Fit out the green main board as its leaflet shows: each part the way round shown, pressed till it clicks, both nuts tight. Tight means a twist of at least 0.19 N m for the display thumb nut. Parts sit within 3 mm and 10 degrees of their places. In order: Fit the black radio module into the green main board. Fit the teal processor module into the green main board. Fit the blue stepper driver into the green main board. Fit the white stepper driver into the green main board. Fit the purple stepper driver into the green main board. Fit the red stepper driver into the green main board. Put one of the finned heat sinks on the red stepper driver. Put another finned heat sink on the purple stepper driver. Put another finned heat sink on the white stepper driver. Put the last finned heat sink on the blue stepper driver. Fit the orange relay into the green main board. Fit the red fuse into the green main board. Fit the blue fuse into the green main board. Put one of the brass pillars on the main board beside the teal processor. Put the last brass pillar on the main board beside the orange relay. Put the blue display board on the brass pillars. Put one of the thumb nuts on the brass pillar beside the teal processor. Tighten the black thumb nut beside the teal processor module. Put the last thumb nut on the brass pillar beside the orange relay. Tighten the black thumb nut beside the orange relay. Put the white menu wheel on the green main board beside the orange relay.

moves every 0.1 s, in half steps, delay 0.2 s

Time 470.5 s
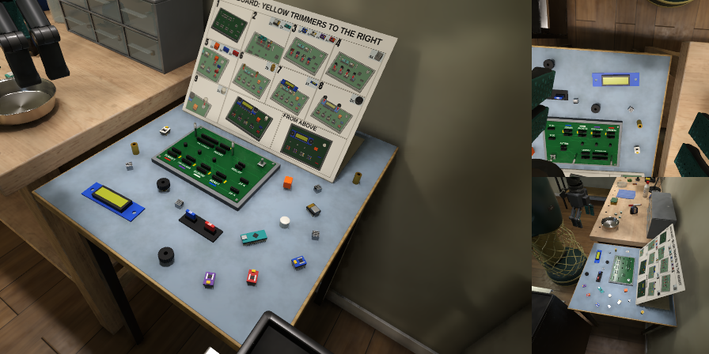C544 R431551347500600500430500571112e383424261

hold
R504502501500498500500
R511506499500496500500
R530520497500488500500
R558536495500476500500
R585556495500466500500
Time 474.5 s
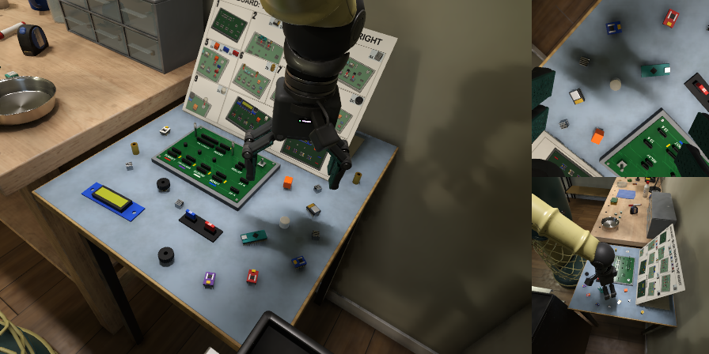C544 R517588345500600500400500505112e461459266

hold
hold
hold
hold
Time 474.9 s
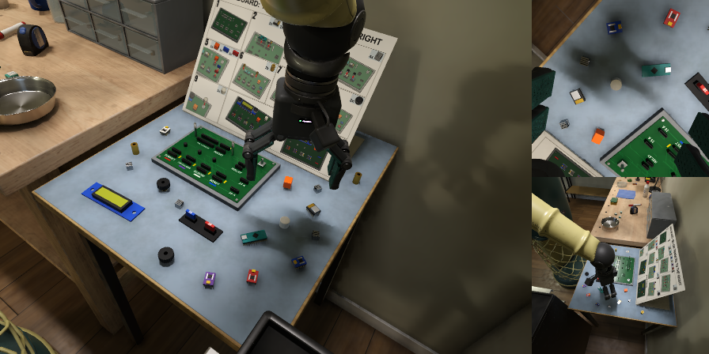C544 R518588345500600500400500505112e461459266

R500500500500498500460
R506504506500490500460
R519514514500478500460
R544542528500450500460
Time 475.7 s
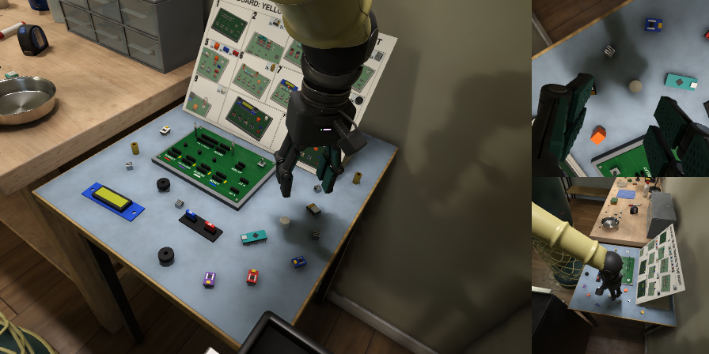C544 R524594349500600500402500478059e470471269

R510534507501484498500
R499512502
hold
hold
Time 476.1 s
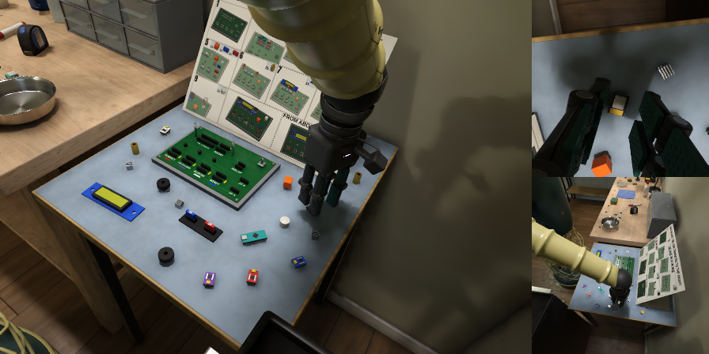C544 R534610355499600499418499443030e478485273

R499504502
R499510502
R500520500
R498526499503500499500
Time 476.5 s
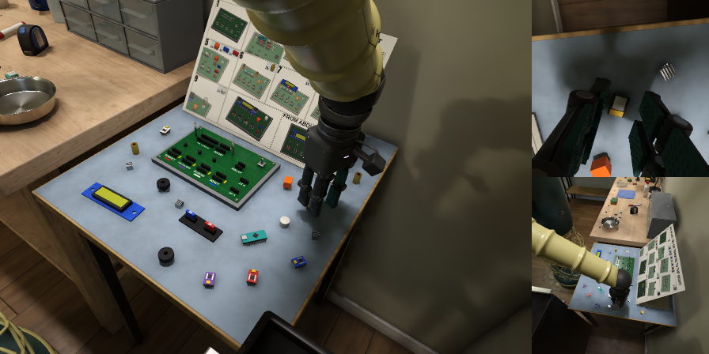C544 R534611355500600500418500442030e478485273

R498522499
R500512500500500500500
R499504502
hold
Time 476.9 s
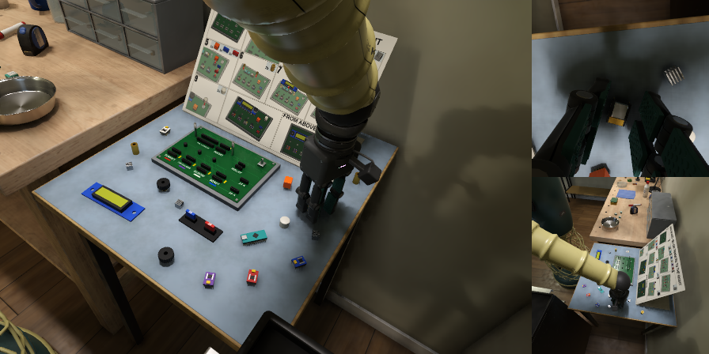C544 R534615355501600500418501443030e479487274

hold
R498498499500500500478
hold
R500500500
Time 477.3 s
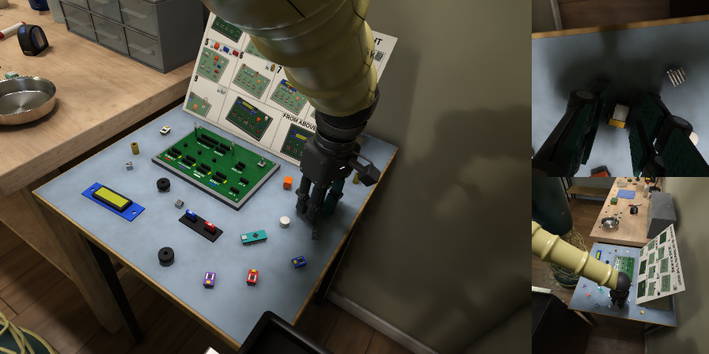C544 R534616355500600500418500442030e479488275

hold
hold
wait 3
R497480501500502500500e497492491
R494458505500508500500e488476490
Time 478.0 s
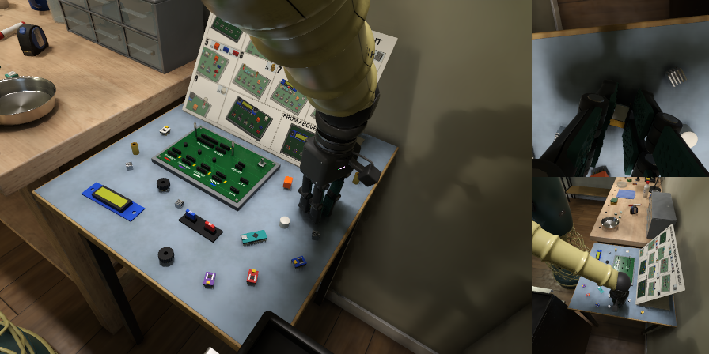C544 R534616355500600500418500442017e480488275

R481430515500530500500e474452504
R464420529500554500500e457436522
R450442539498576499500e449438549
R442476545498590499500
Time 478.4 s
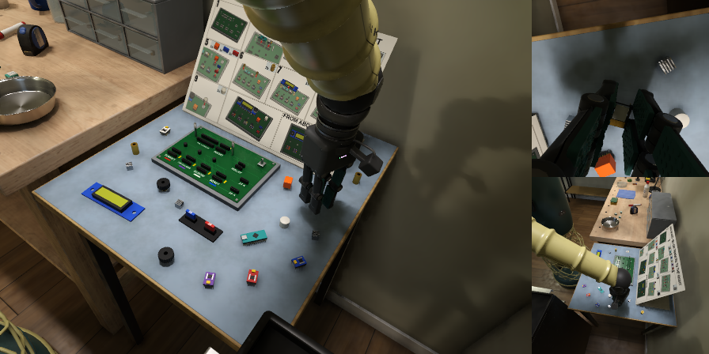C544 R532608356500600501413501451017e477482274

R442498547500596500500
R441500549500598500500
R439498548500598500500
R437498548500598500500
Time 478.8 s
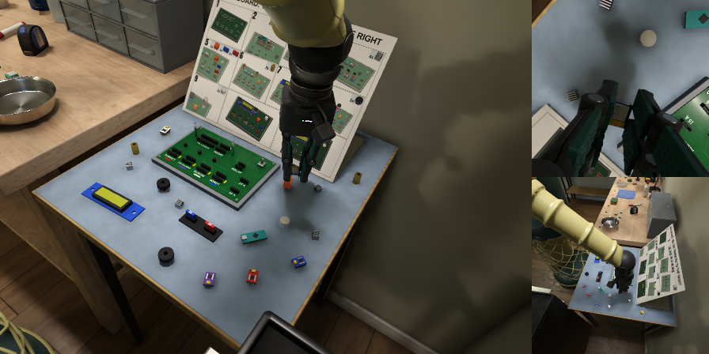C544 R522601364501600500400501503017e465470288

R440500546500598500500
R442498547502598501500e432480579
R440498546502596501500e428484576
R440498546500596500500e421488580
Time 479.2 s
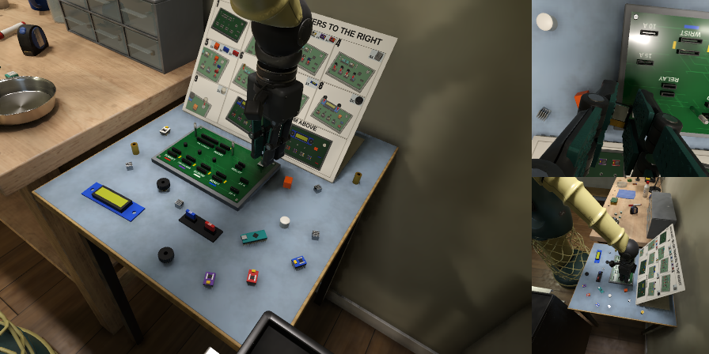C544 R509601375500600499428501569017e450463308

R439500548500598500500
R442500547500596500500
R445500542500586500500
R454504534500572500500
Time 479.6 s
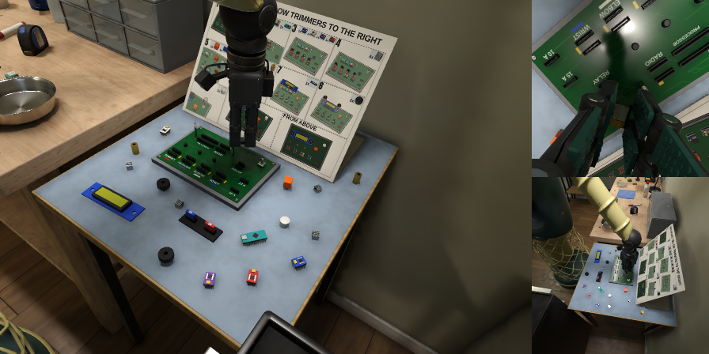C544 R495601386500600499502501600017e433461325

R473524521500546500500
R488542511502520501500
R497544503502506501500
R500530500
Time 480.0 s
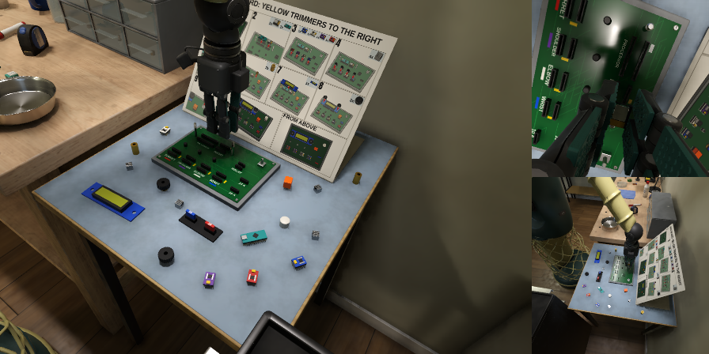C544 R485603393500600499552501586017e420462338

R498514499
hold
hold
hold
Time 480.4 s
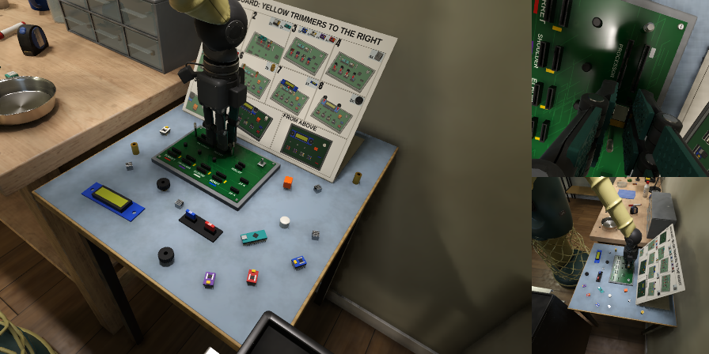C544 R485610394499600500554501584017e422466340

hold
R500500500499500502500
R501502498
R501508498
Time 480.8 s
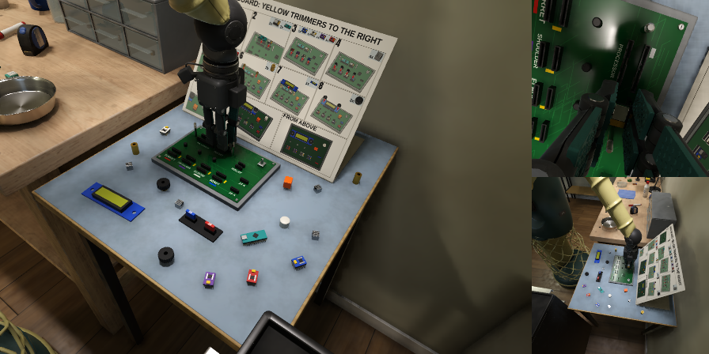C544 R485610394499600500554500584017e422466340

R498510499
R497512501
R500516500
R500516500
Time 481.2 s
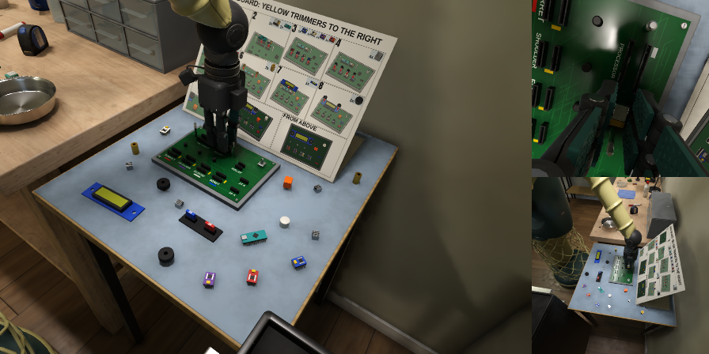C544 R485611394498600500554501584017e422467340

R500516500
hold
hold
R500504500
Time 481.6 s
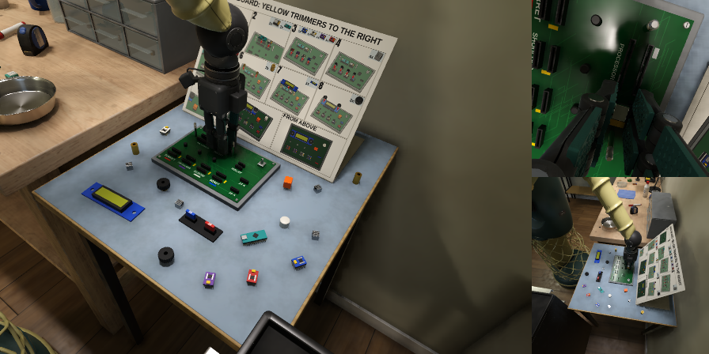C544 R485613394499600500554501584017e423468341

R500498500
hold
R500496500
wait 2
R500496500500500500514
R500496500500500500506
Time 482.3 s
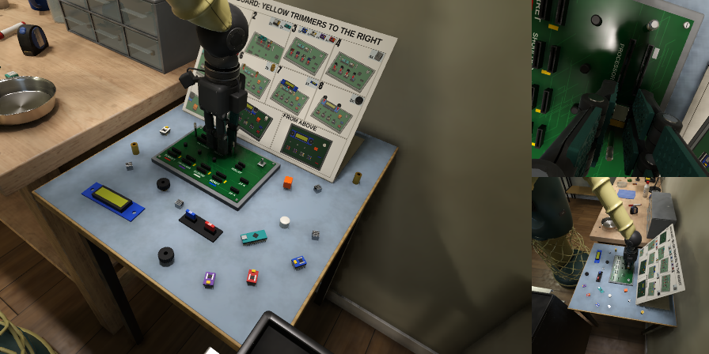C544 R485613394498600500554501584017e423467341

hold
hold
R500492500
R498472499
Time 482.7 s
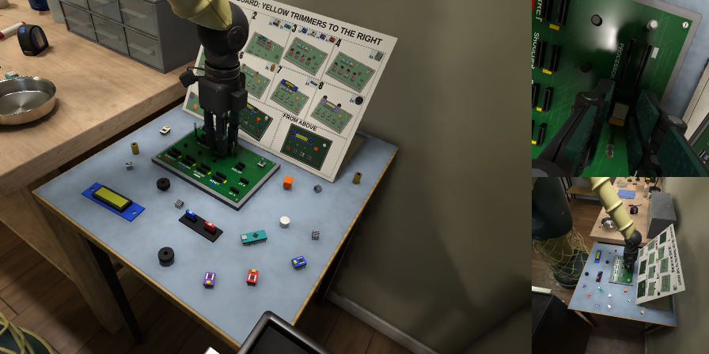C544 R485612394498600500554501584024e423467341

R499458496
R503456490500496500500
R511468470500486500500
R523486438500470500500
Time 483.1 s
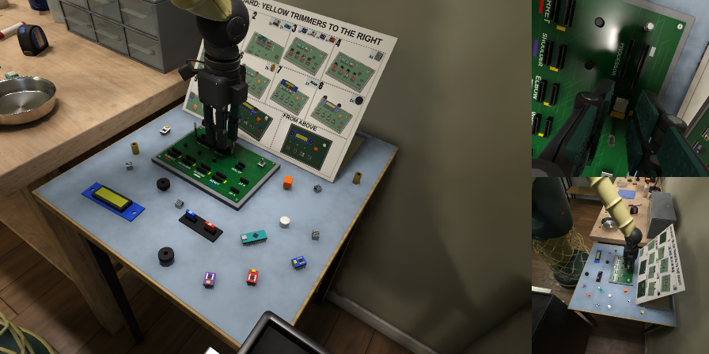C544 R485607393498600500554501584024e421464339

R532496409500458500500
R538500390500452500500
R542500385500448500506e566474401
R540498383500446500500e565478397
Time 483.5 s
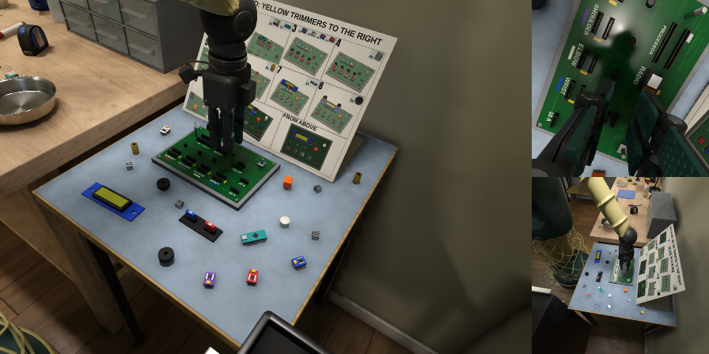C544 R490603381499600500536501593024e426458329

R540500383498446499500e561482397
R540502385498446499500e555488398
R535514400498452499500
R529536421500464500500
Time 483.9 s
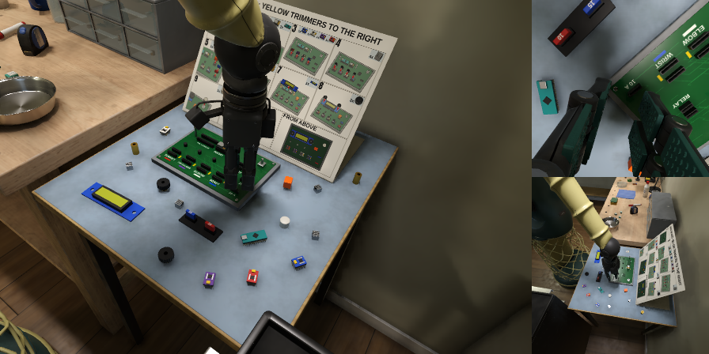C544 R498603356499600500497500600030e440453306

R517544451498478499500
R507536477497490501500
R501520496
hold
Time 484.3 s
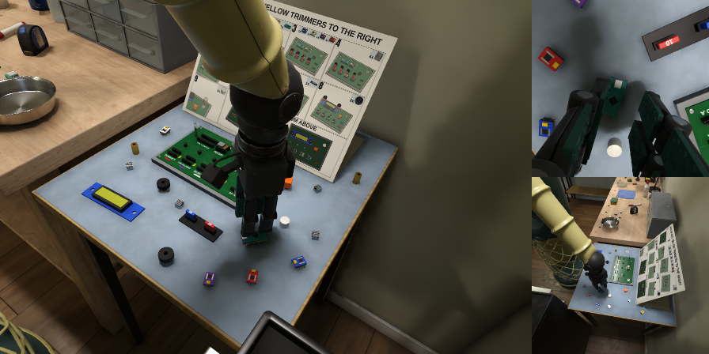C544 R504609339499600500469500595030e450455292

hold
hold
R500504500
R500508500
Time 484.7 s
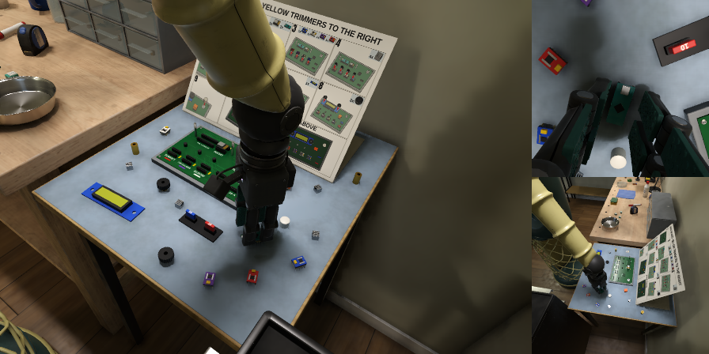C544 R505612338499600499468500595030e452457293

R500514500
R500520500
R500518500
R500510500501500498500
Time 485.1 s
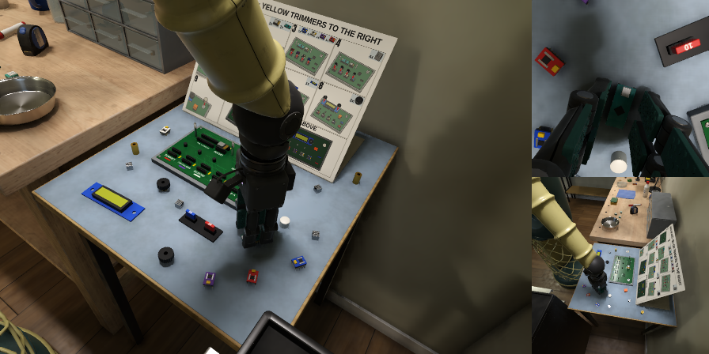C544 R505614338499600499468500595030e452458293

R500504500
hold
hold
R499498502500500500478
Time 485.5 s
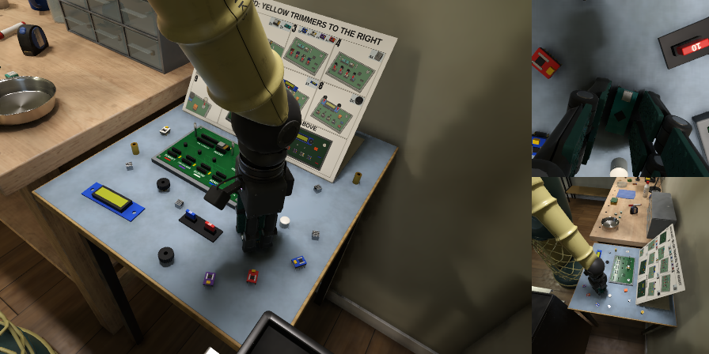C544 R505617338500600499468500595030e453460295

hold
hold
hold
hold
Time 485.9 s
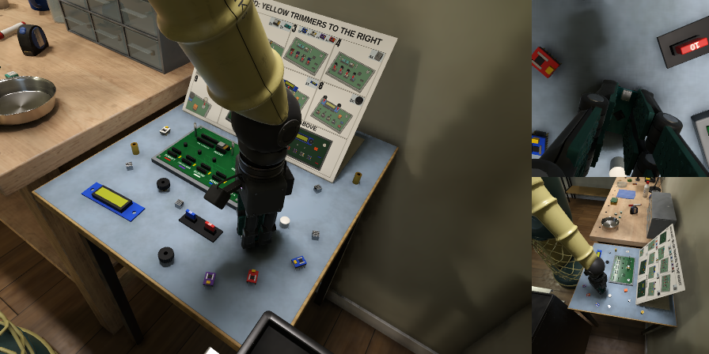C544 R505616338500600499468500595018e453460295

hold
R497476503500502500500
R494452513500506500500
R478432545500518500500
R461434580500532500500
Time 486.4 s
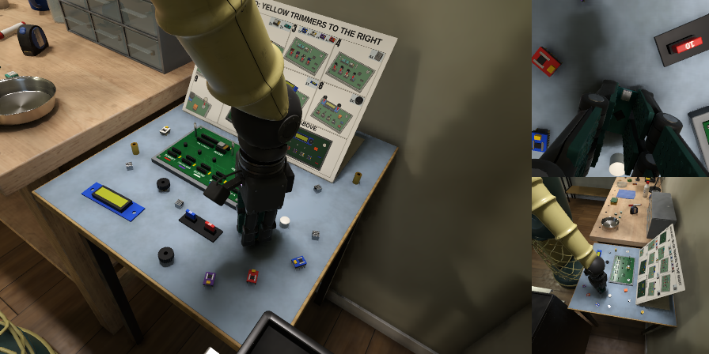C544 R505613339500600500469500595017e452459294

R450456608498544499500
R444486621499550502500
R440500626499552502500e438516604
R442502627502554501500e436520599
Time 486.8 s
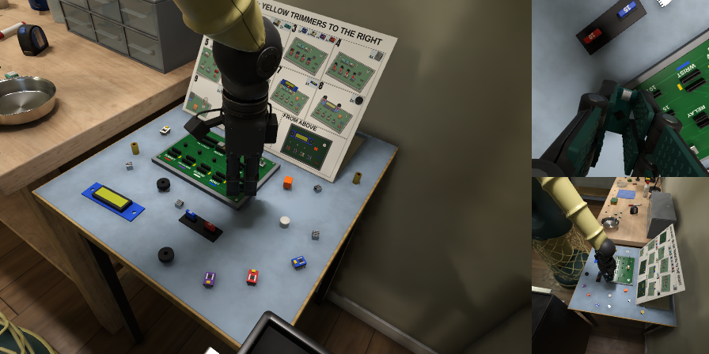C544 R496602357500600499495501600017e439452305

R440500626503554499500e430524598
R441502622501552498500
R450516606500544500500
R461532584502534501500e484538552
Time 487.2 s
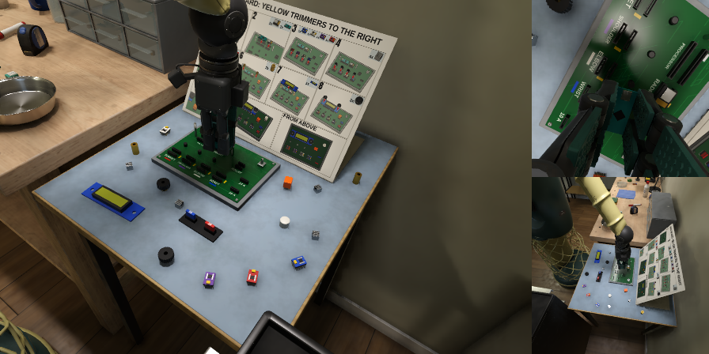C544 R485602381499600499530501595017e425456327

R479536548502520501500e512528521
R493532517502508501500
R499516502
hold
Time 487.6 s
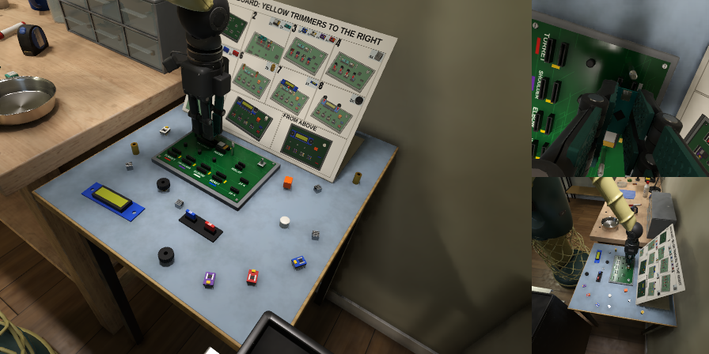C544 R477608399499600498553502585017e418464341

R501500498
hold
hold
hold
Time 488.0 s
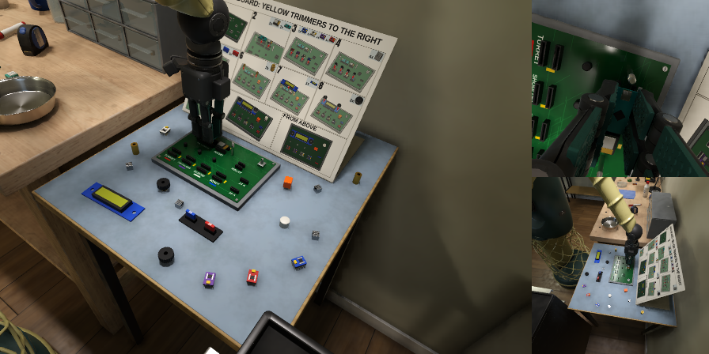C544 R477610399499600499554501584017e419465341

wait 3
R500500500
R500502500
R500504500
R500506500
R500510500
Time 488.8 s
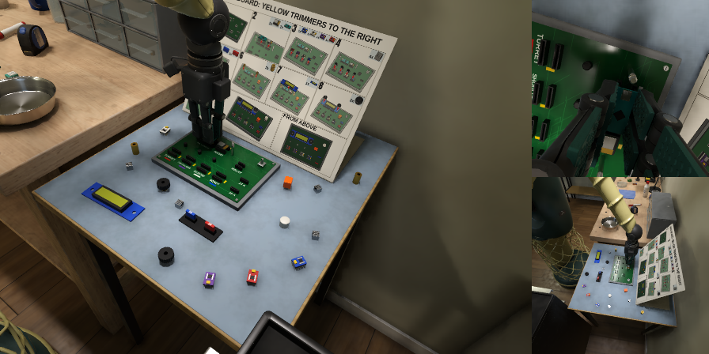C544 R477611399499600499554501584017e420465341

R500514500
R500516500
R500520500
R501518498
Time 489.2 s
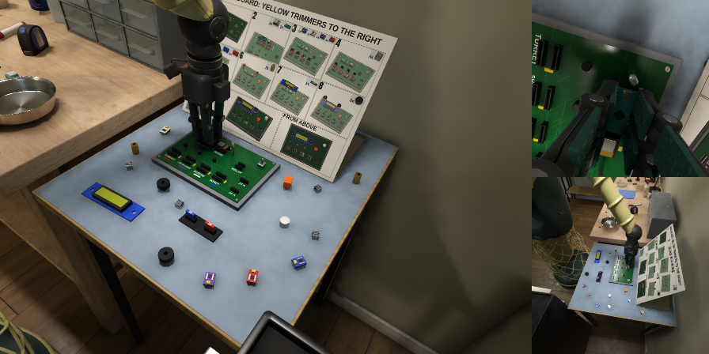C544 R477612399499600499554501584017e420466342

R501514498
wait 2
R500506500
R500498500
hold
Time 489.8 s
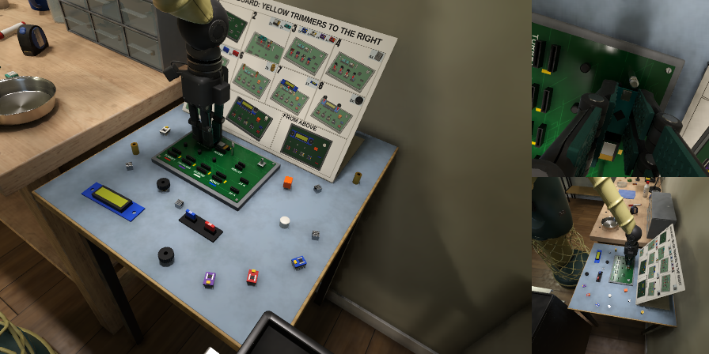C544 R477613399499600499554501584017e420467342

hold
R501498498500500500515
R501498498500500500506
R500498500
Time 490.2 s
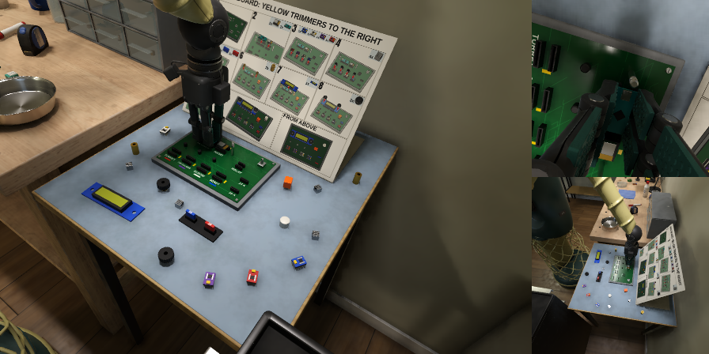C544 R477613399499600499554501584017e420466342

hold
R501488498
R501468496
R513454479500492500500
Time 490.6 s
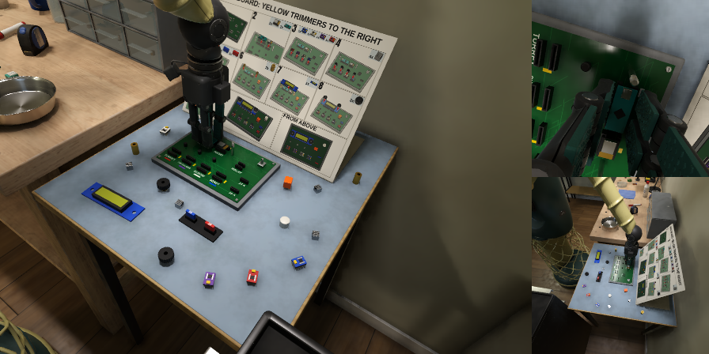C544 R477612399499600499554501584024e420466342

R529452454500482500500
R550464427500472500500
R564482407500464500500
R570496396500460500500
